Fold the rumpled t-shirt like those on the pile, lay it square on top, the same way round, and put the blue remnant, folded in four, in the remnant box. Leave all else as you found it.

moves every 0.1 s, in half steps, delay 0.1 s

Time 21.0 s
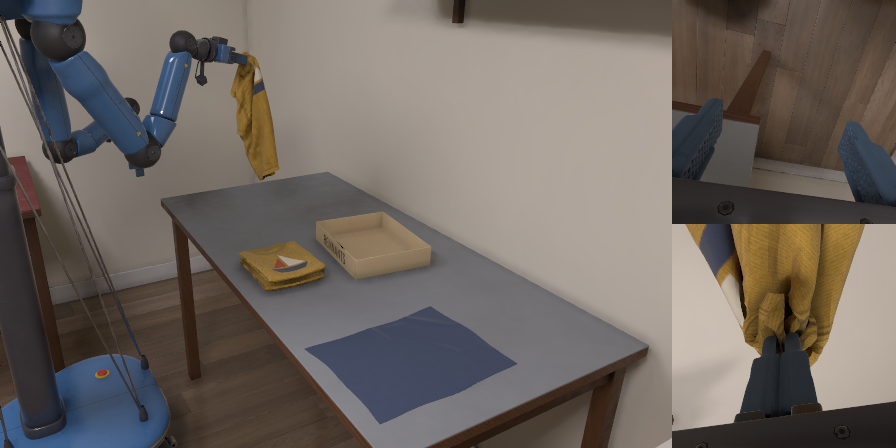C523 R430557717560527575422500563004e370607635 L319663759500600500448500585094e288621688

hold
hold
hold
hold
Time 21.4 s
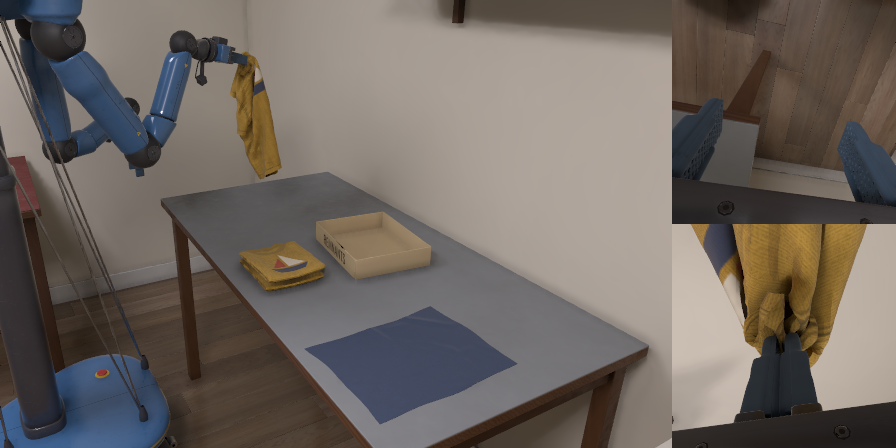C523 R430557717560527575422500563004e370607635 L319663759500600500448500585094e288621688

hold
hold
hold
hold
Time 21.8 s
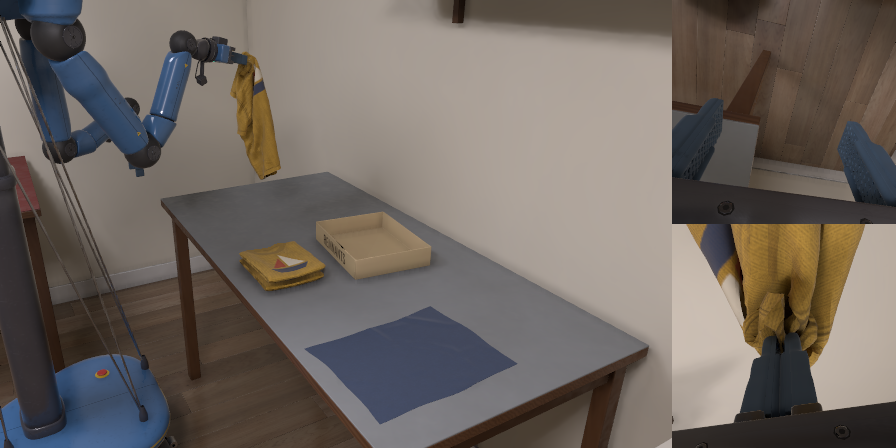C523 R430557717560527575422500563004e370607635 L319663759500600500448500585094e288621688

hold
hold
hold
hold
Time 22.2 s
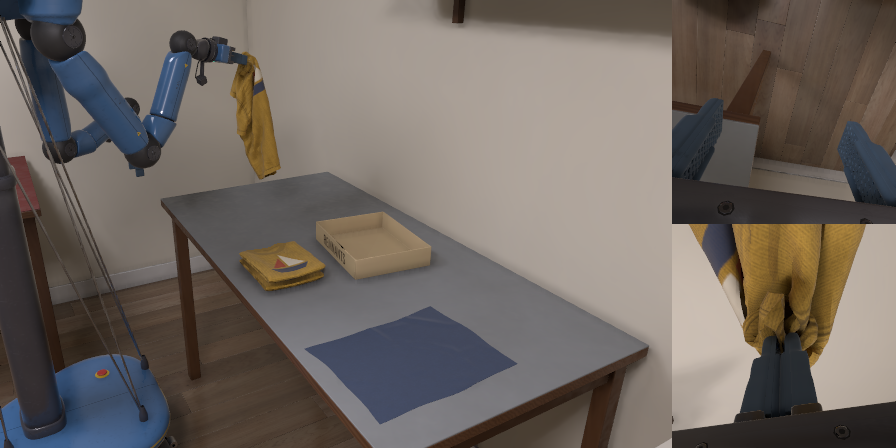C523 R430557717560527575422500563004e370607635 L319663759500600500448500585094e288621688

hold
hold
hold
hold
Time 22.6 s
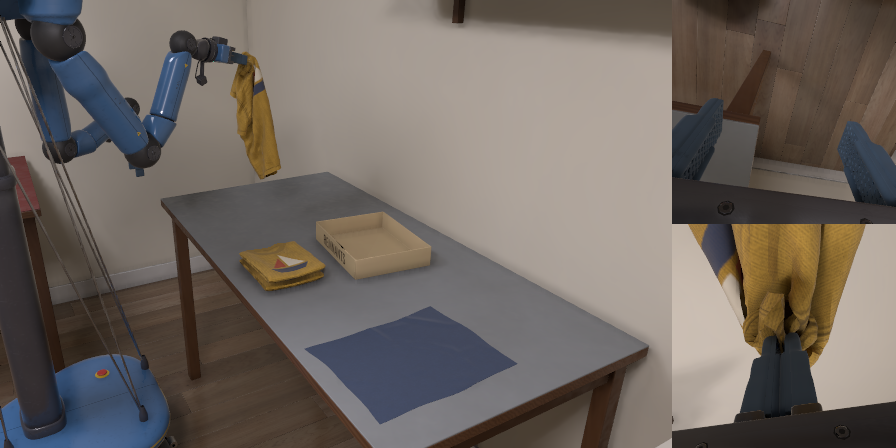C523 R430557717560527575422500563004e370607635 L319663759500600500448500585094e288621688

hold
L510488492502504492476
L520476487508508484500
L525472482510510480500
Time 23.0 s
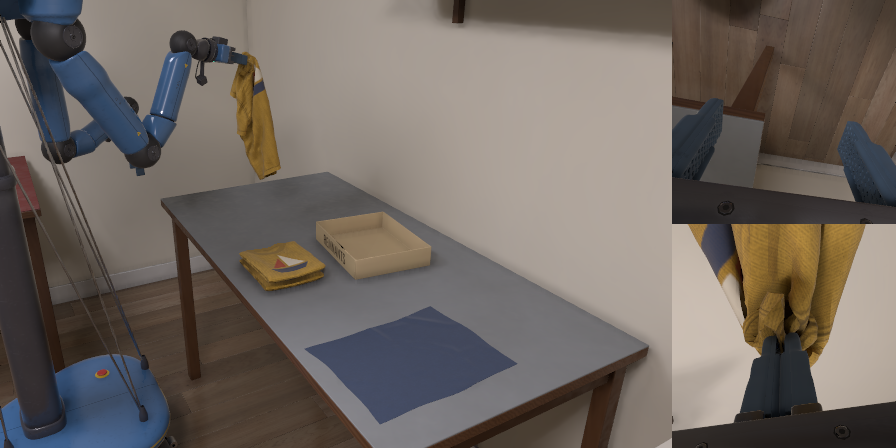C523 R430557717560527575422500563004e370607635 L321660758506600503450501587094e286621685

L526470481509510477500
L528468482510510476500
L529468480510510476500
L530466478510512476500
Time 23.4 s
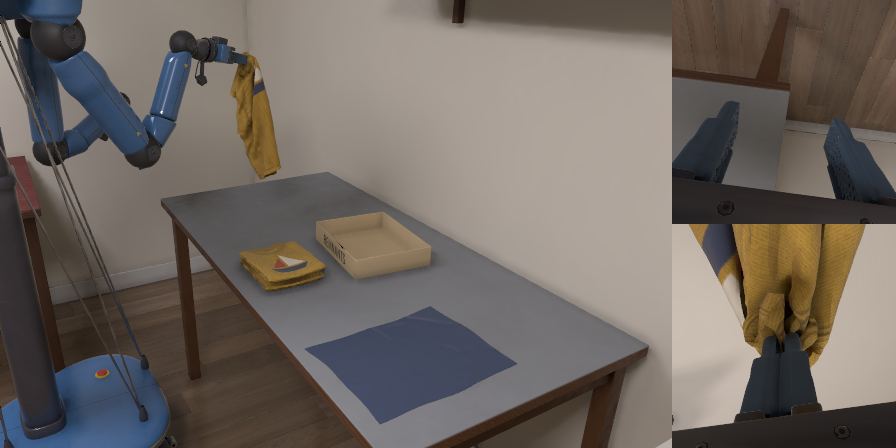C523 R430557717560527575422500563004e370607635 L328653753524597509458502591070e283620678

L529466480510512476500
L521476485509508482500
L509490494
L503498499
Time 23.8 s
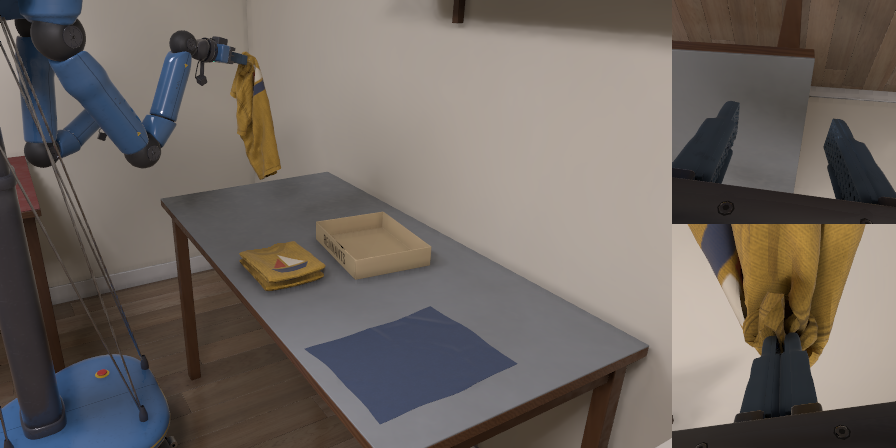C523 R430557717560527575422500563004e370607635 L332648750536592513463501593070e281619673

L500500500498500499500
L500500500
hold
hold
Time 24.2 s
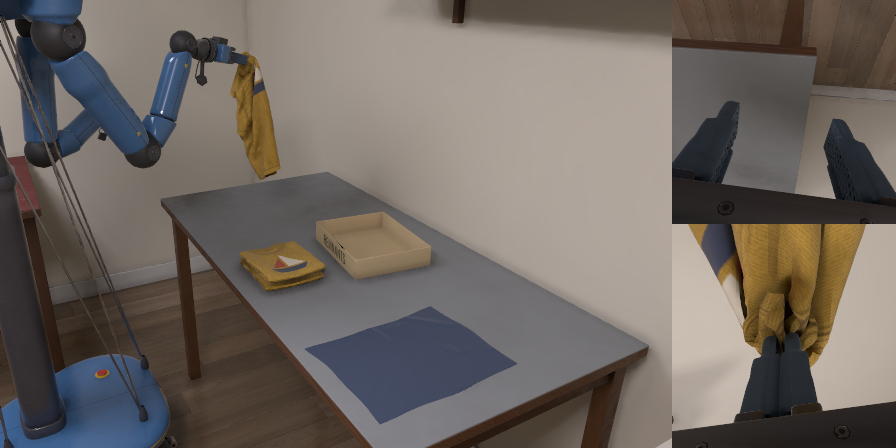C523 R430557717560527575422500563004e370607635 L332648750537592512463502593070e281619673

hold
hold
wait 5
L522486499502506492500
L545474500505512484500
